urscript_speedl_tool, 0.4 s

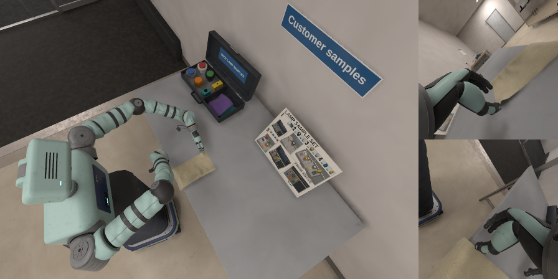R -266 1152 398, 30 93 -23, -43 35 84, 33, tips 13 16 105, 18 62 105, 3 62 105. L -79 1152 502, 19 92 -34, -46 39 79, 33, tips 13 -16 104, 18 -62 105, 3 -63 105. Base. Camera 1207, -1 90 44, 100 2 0

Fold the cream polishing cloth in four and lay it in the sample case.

speedl(in_tool([0.000, -0.001, -0.004, 0.00, 0.00, 0.00]), a=5) # right
rq_move(149) # right
set_thumb([0.000, 0.000, 0.000]) # right
set_index([0.000, 0.000, 0.000]) # right
set_middle([0.000, 0.000, 0.000]) # right
speedl(in_tool([0.000, -0.001, -0.004, -0.01, 0.00, 0.00]), a=5) # left
rq_move(147) # left
set_thumb([0.000, 0.000, 0.000]) # left
set_index([0.000, 0.000, 0.000]) # left
set_middle([0.000, 0.000, 0.000]) # left
set_base([0.000, 0.000, 0.000])
